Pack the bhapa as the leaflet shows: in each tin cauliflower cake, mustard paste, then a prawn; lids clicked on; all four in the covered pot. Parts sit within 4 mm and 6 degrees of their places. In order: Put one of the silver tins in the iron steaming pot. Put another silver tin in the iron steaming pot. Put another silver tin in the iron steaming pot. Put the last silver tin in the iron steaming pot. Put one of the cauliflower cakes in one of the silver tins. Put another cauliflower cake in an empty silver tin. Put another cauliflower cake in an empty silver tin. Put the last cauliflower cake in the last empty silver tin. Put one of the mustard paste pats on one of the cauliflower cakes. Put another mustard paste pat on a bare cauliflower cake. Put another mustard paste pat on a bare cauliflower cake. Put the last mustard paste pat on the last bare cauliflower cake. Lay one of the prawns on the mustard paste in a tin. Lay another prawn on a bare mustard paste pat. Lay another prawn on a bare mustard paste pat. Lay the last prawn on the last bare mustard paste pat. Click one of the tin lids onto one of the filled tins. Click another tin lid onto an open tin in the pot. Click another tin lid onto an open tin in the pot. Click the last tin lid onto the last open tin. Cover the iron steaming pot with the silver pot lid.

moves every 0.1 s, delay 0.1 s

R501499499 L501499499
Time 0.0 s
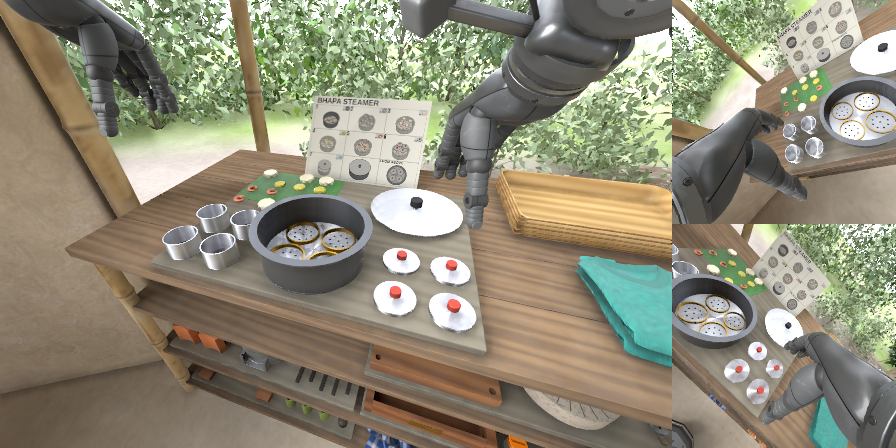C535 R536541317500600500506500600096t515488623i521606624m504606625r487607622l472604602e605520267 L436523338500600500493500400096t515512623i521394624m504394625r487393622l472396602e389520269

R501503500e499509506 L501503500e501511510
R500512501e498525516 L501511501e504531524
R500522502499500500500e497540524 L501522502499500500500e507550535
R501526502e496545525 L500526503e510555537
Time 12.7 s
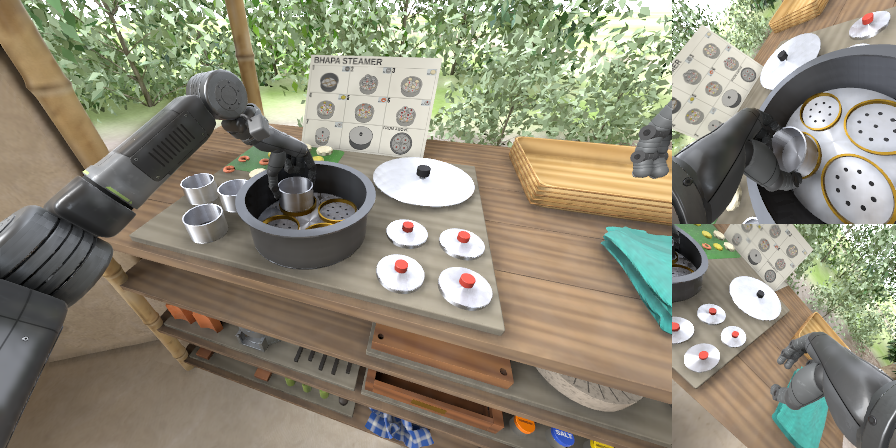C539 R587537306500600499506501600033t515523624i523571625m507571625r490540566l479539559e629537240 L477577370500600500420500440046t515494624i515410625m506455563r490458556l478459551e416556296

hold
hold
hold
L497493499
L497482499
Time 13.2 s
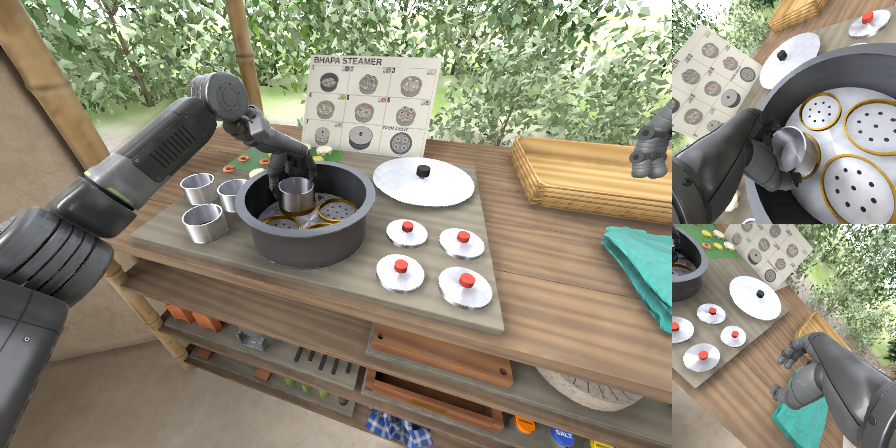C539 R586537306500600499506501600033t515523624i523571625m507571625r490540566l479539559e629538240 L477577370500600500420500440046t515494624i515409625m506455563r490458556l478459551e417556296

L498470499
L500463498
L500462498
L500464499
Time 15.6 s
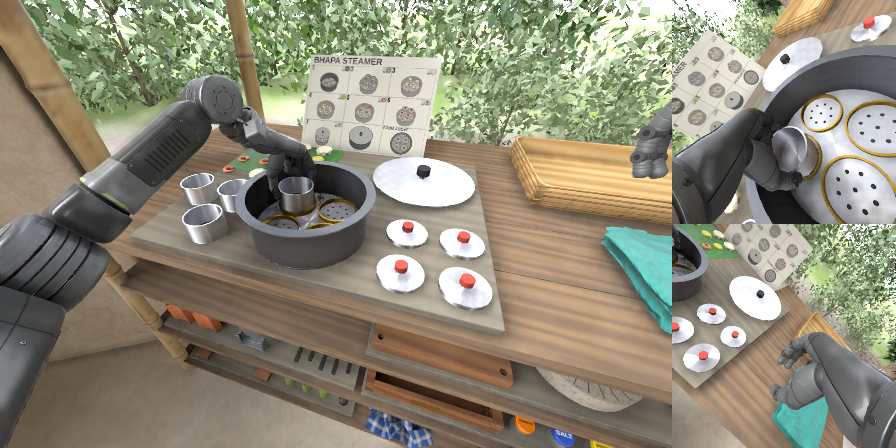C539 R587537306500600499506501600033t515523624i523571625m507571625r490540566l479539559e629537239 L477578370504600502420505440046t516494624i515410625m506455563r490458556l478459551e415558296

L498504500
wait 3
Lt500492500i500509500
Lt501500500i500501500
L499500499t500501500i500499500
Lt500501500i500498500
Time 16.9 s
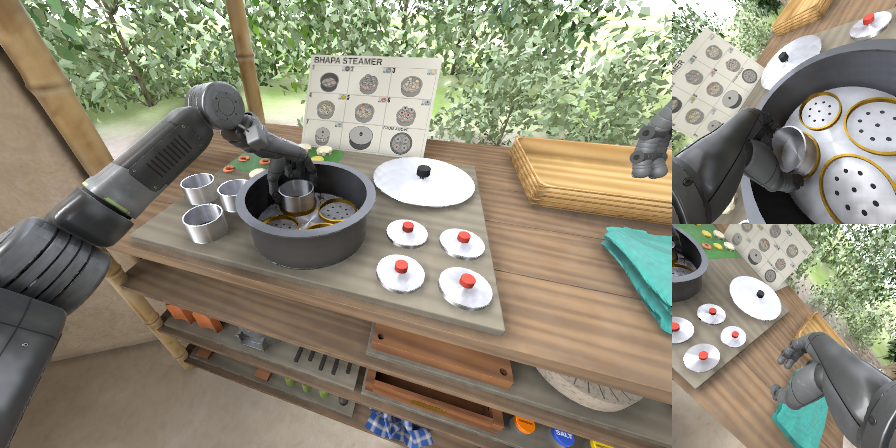C539 R587537306500600499506501600033t515523624i523571625m507571625r490540566l479539559e629537239 L477579370504600502420504440055t516500624i515404625m506456564r490458557l478459552e414559295

Lt500501500m500500506r500501506
L499492499m500500504l500500502
L499480499500499500500m500500503l500500502
L498468498500498500500r500500502
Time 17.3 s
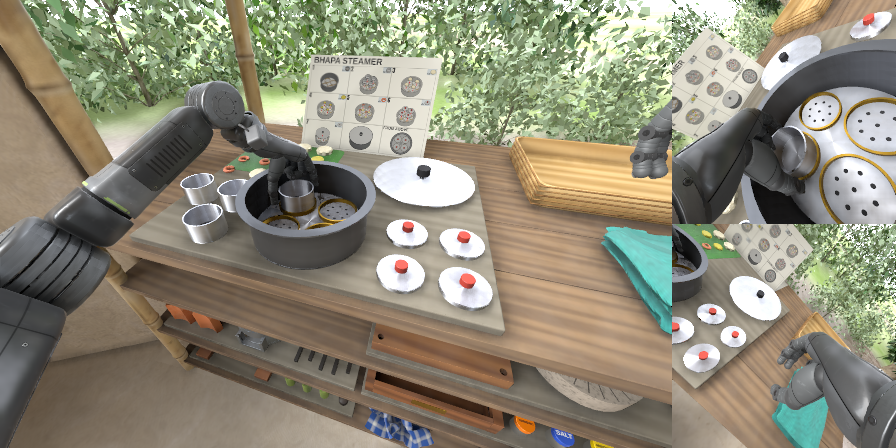C539 R587537306500600499506501600033t515523624i523571625m507571625r490540566l479539559e629537239 L477578370504600502420504440061t515505624i515402625m506457573r490460564l479461557e415557296

L495462497500498500500l500500502
L484466493500498501500r500500501e495481497
L469476488500497501500e479488491
L456487483500495501500e466497485
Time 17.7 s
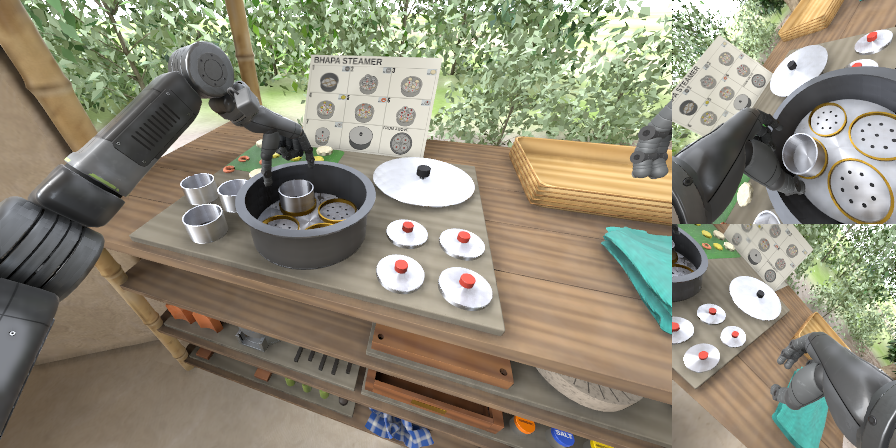C539 R587537306500600499506501600033t515523624i523571625m507571625r490540566l479539559e629537239 L474566369503600502422504438061t515505624i515401625m506457574r490460566l478461559e415551295

L450495481499495500500e462503482
L449498480499496500500
L450500480499497501500
L450499480499496501500
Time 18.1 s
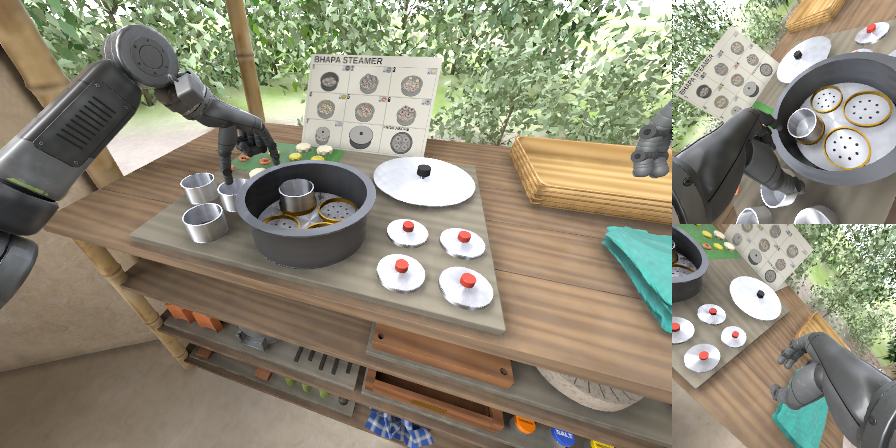C539 R587537306500600499506501600033t515523624i523571625m507571625r490540566l479539559e629537240 L456562362503600502426503433061t515505624i515401625m506457574r490460566l478461559e401551288

L450499480499496501500
L454507482499496501500
L464518486499496501500
L477527491499497501500
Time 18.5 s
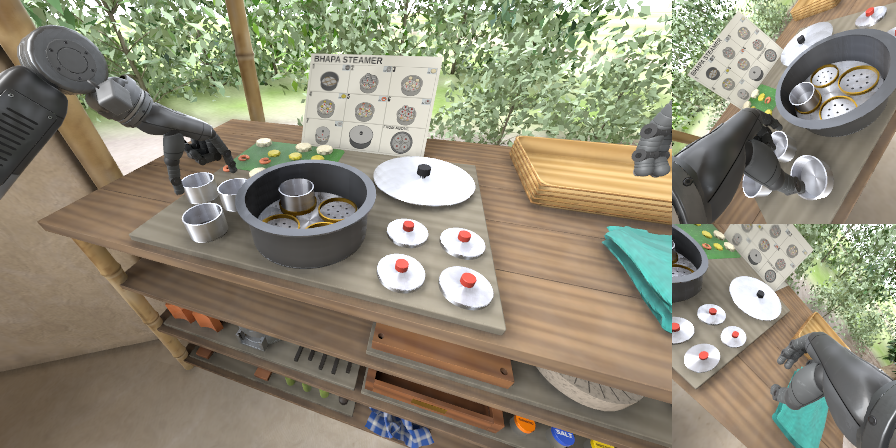C539 R587537306500600499506501600033t515523624i523571625m507571625r490540566l479539559e629537240 L437563355501600501430502429061t515505624i515401625m506457574r490460566l478461559e388554279

L490526495499498501500
L498518498
L501508499
hold
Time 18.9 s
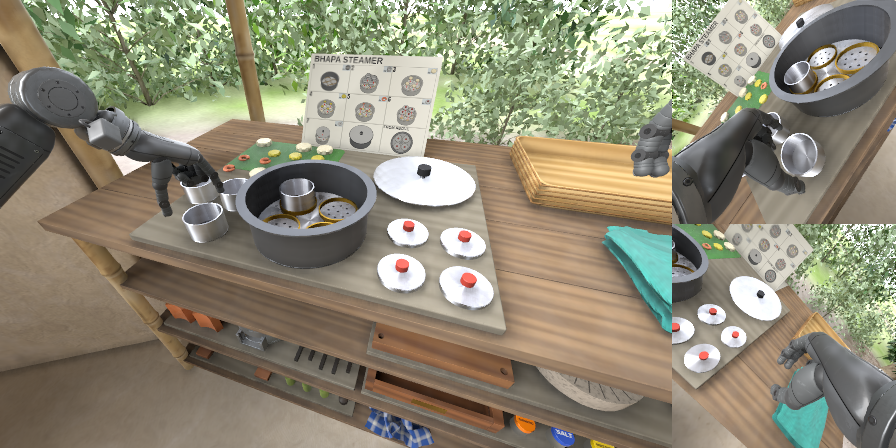C539 R587537306500600499506501600033t515523624i523571625m507571625r490540566l479539559e629537240 L431573352500600500432500427061t515505624i515401625m506457574r490460566l478461559e383559274

hold
hold
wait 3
L501499499
hold
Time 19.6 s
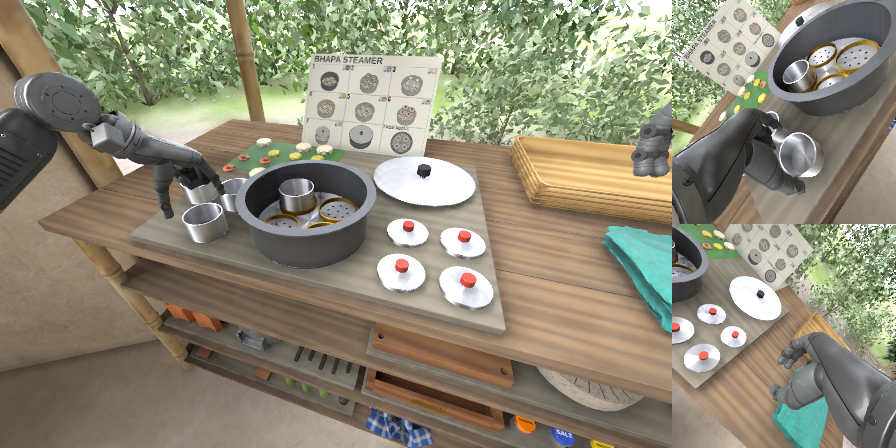C539 R587537306500600499506501600033t515523624i523571625m507571625r490540566l479539559e629537240 L431574352500600500432500427061t515505624i515401625m506457574r490460566l478461559e383559274

hold
hold
L501510499e497501496
L502519499
L501522499
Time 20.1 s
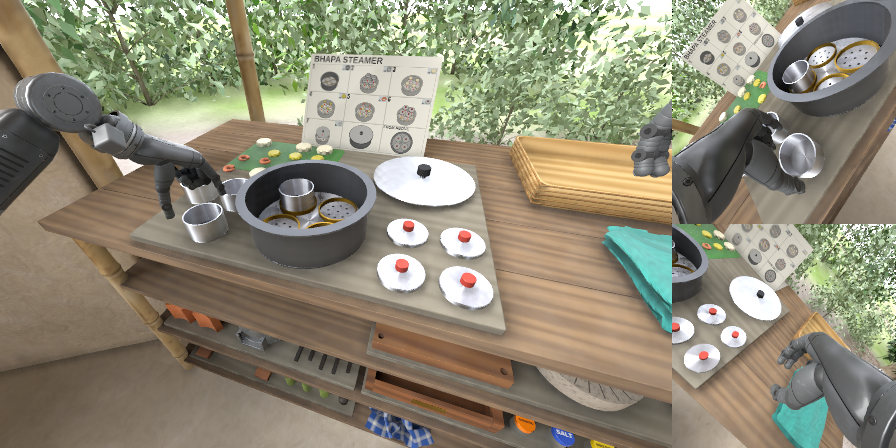C539 R587537306500600499506501600033t515523624i523571625m507571625r490540566l479539559e629537240 L432576353500600500432500427061t515505624i515401625m506457574r490460566l478461559e382560273

L500516500
L500509499
hold
hold
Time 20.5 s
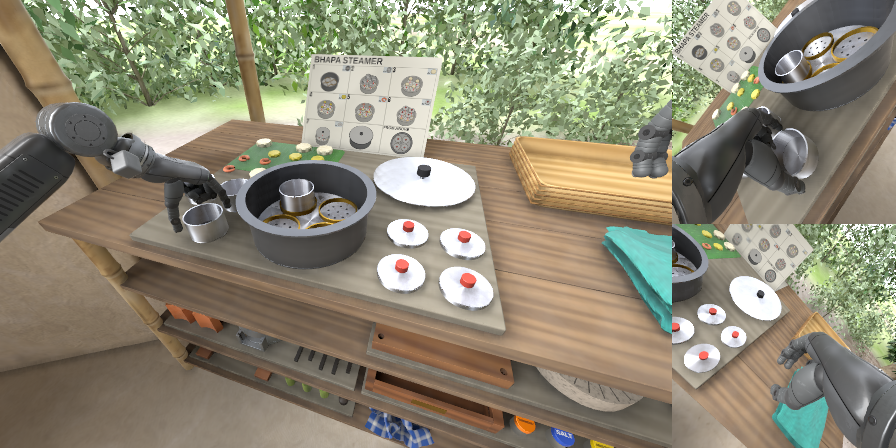C539 R587537306500600499506501600033t515523624i523571625m507571625r490540566l479539559e629537240 L432582353500600500432500427061t515505624i515401625m506457574r490460566l478461559e382562272

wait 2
Lt500494500i500505500
hold
Lt500495500i500505500
Lt500495500i500505500
Lt500495500i500505500
Lt500495500i500505500
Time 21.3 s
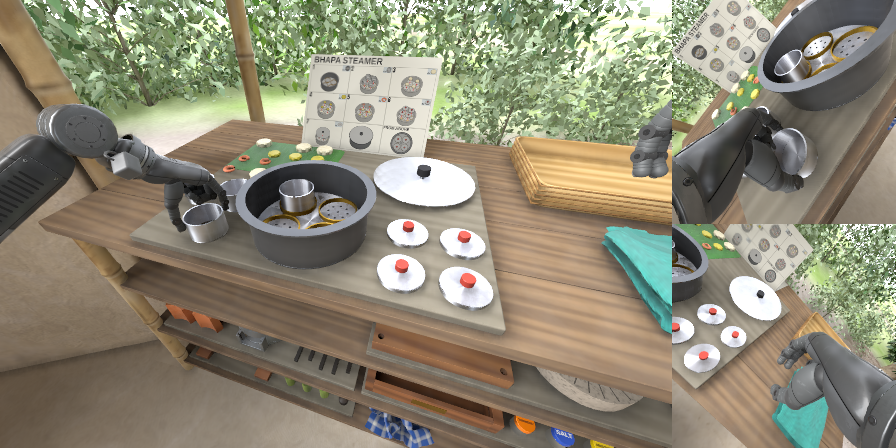C539 R587537306500600499506501600033t515523624i523571625m507571625r490540566l479539559e629537240 L432582353500600500432500427050t515498624i515409625m506457574r490460566l478461559e381562272

hold
Lt500490501i501510501m500500498r500499498l501500498
Lt500483500i501516500m500500497r500500497
Li501517500m500500497r500500497l501500497
Lt501483500m500500497r500500497
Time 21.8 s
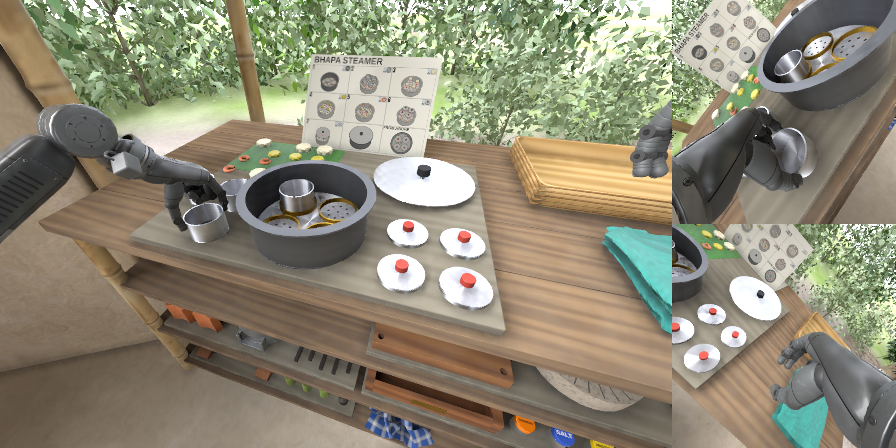C539 R587537306500600499506501600033t515523624i523571625m507571625r490540566l479539559e629537240 L432582353500600500432500427047t515496625i515411625m506457572r490460564l479461558e381562272

Lm500500497r500500497l501500497
Lm500500497r500500497
Lm500500497r500500497l500500498
Li501517500m500500497r499500497l500500498
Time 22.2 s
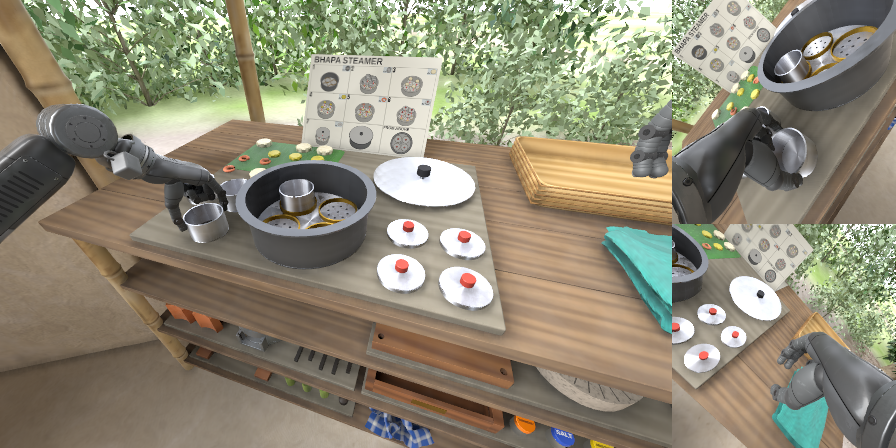C539 R587537306500600499506501600033t515523624i523571625m507571625r490540566l479539559e629537240 L432582353500600500432500427047t515496625i515411625m506457568r491460560l480461554e381562272

L500496500
L500485500m500500497r500499498l500499498
L500471499500501500500
L500459499
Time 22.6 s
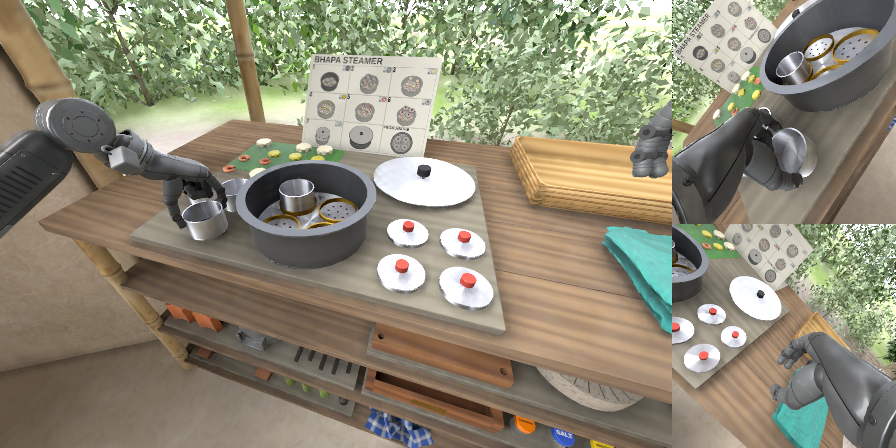C539 R587537306500600499506501600033t515523624i523571625m507571625r490540566l479539559e629537240 L432579353500600500432500427047t515496625i515411626m506457564r490460557l479460552e382561273

L501454498500502500500m500499499r499499499l500499499
L502452498
L506454498500503500500
L521465495500503500500m500499500r500498499l500499500
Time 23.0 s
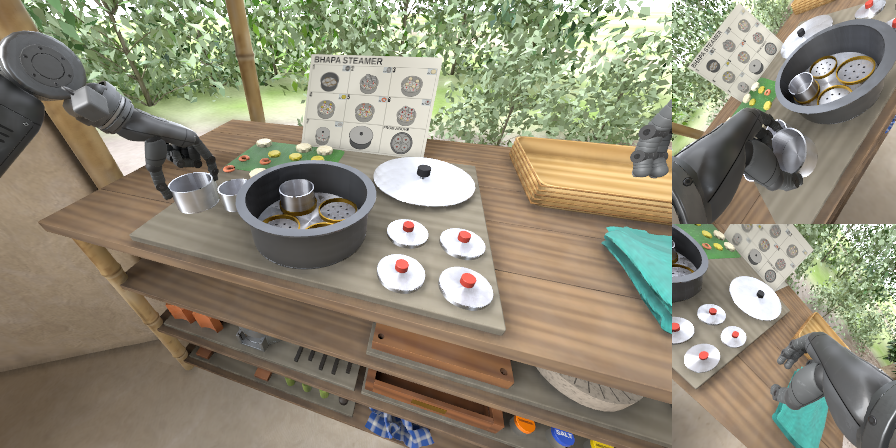C539 R587537306500600499506501600033t515523624i523571625m507571625r490540566l479539559e629537240 L432562353500600500430500428047t515496625i515411626m506456563r490459556l478459551e386555277

L539477492500504500500e515488511
L551489489501503500500e515491512
L556494488501503500500
L558499487500504500500
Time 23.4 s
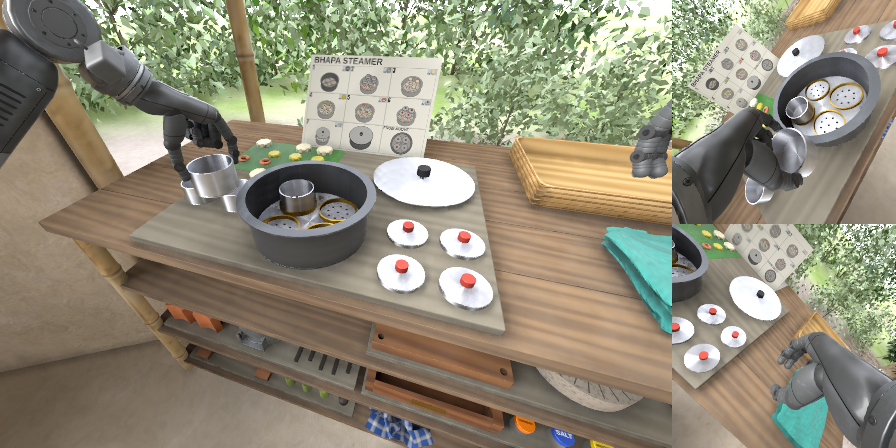C539 R587537306500600499506501600033t515523624i523571625m507571625r490540566l479539559e629537240 L451554349500600500427500432048t515496625i515411626m506455563r490457556l478458551e393549283

L558499488500504500500
L558499488500504500500
L557499487500503500500e528494516
L557499487500504499500e529493515
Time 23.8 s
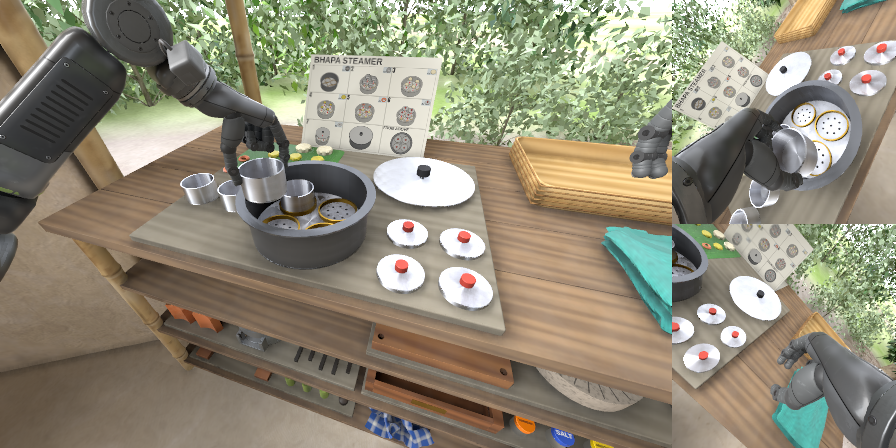C539 R587537306500600499506501600033t515523624i523571625m507571625r490540566l479539559e629537240 L471554345500600500423500436048t515496625i515411626m506455563r490457556l478458551e401548288

L554499488500503499500e530492514
L542502491500503499500
L528505493
L512505496
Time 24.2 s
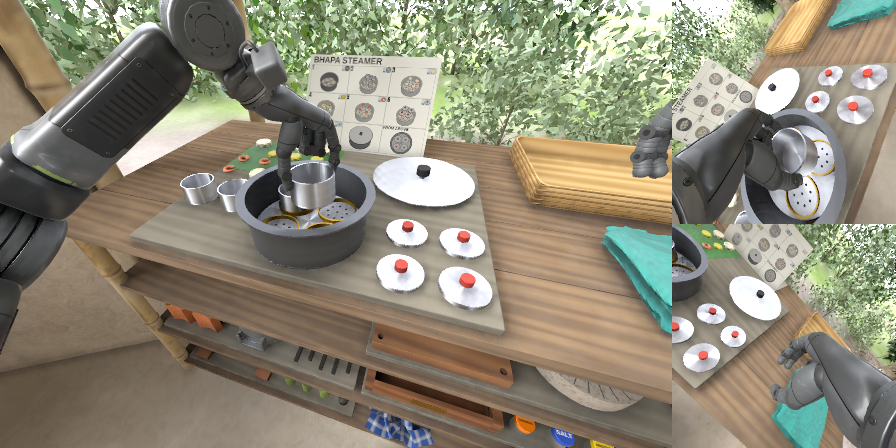C539 R587537306500600499506501600033t515523624i523571625m507571625r490540566l479539559e629537240 L491554341500600500421500439048t515496625i515411626m506455563r490457556l478458551e412545293

hold
hold
hold
L499499499
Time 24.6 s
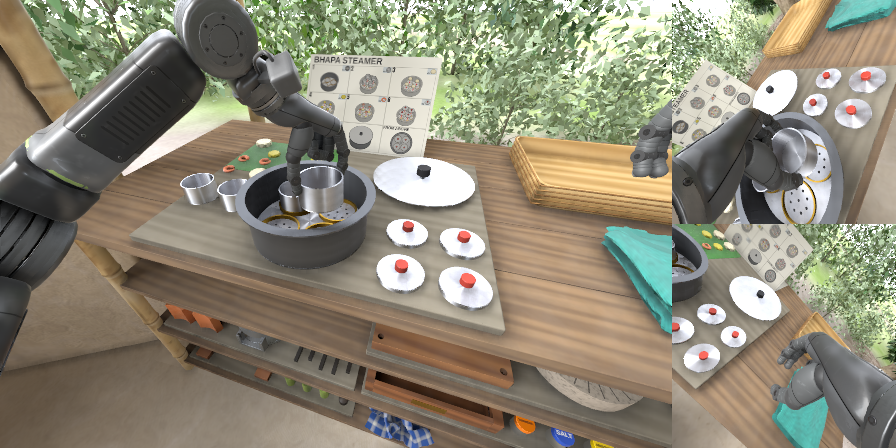C539 R586537306500600499506501600033t515523624i523571625m507571625r490540566l479539559e629537240 L493556341500600500421500439048t515496625i515411626m506455563r490457556l478458551e413546294

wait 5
L498499499
hold
hold
hold
L498512498
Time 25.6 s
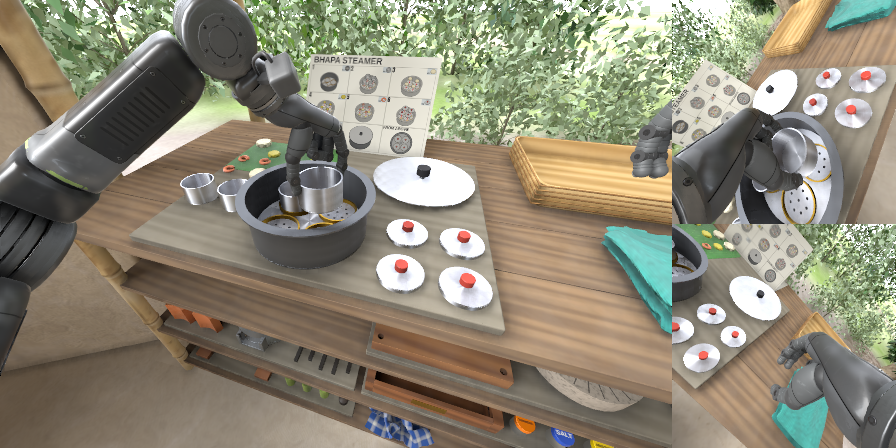C539 R587537306500600499506501600033t515523624i523571625m507571625r490540566l479539559e629537240 L493556341500600500421500439048t515496625i515411626m506455563r490457556l478458551e413546294

L498526498
L497539498
L498540499
L499534499
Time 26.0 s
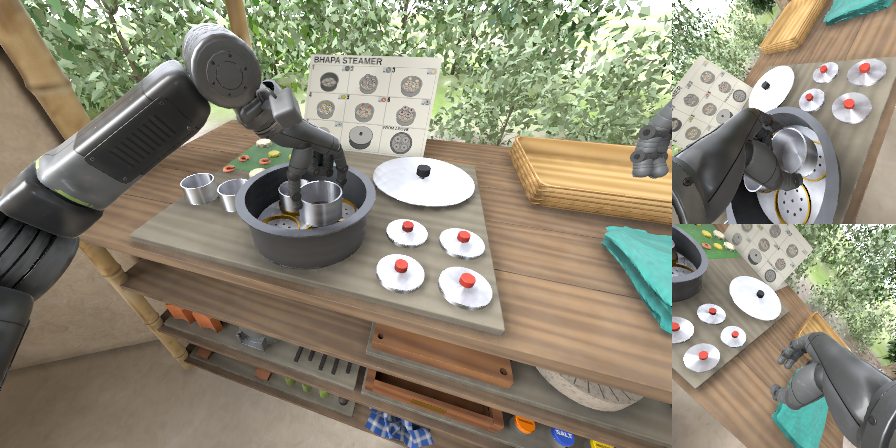C539 R587537306500600499506501600033t515523624i523571625m507571625r490540566l479539559e629537240 L492567340500600500421500439048t515496625i515411626m506455563r490457556l478458551e410554293

L500524499
L499516499
L499513498
L499507499
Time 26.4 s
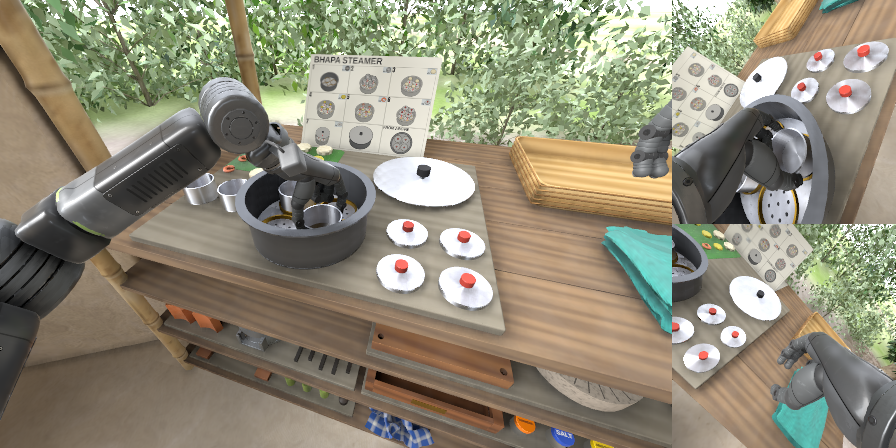C539 R587537306500600499506501600033t515523624i523571625m507571625r490540566l479539559e629537239 L492577340500600500421500439048t515496625i515411626m506455563r490457556l478458551e408559293

hold
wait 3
Lt500491500i500508500
Lt499500500i500500501
Lt500501500i500499500
